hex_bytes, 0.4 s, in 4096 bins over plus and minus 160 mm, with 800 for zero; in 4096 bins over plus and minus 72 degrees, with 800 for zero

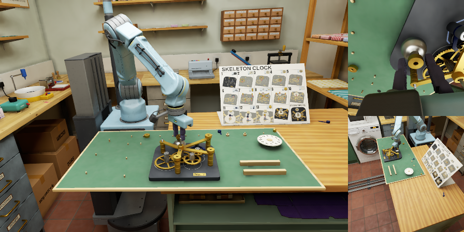R -8 403 800, -1 100 1, 59 1 -81, 32. Base. Camera 482, -2 38 93, 100 5 0

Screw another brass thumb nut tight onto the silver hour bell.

76D8427FE7F97FA2FE8FD800800800
